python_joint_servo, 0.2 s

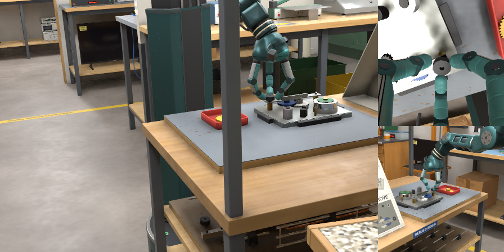R joints 47 11 78 33 -64 122, 396 -258 75, 0 0 -100, -100 -4 0, 27, tips 0 -23 151, 19 11 150, -18 11 150. Torso joints 823. Base. Camera 1034 -1368 411, -61 73 -31, 78 63 -5
arm.servo_j([0.817, 0.187, 1.355, 0.576, -1.114, 2.135])
arm.gripper.move(0.027)
arm.move_thumb(0.000, -0.023, 0.151)
arm.move_index(0.019, 0.011, 0.150)
arm.move_middle(-0.018, 0.011, 0.150)
torso.move(0.823)
base.move(0.000, 0.000, 0.000)

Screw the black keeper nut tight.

arm.servo_j([0.817, 0.186, 1.357, 0.576, -1.113, 2.135])
arm.gripper.move(0.025)
arm.move_thumb(0.000, -0.024, 0.152)
arm.move_index(0.021, 0.012, 0.152)
arm.move_middle(-0.020, 0.012, 0.152)
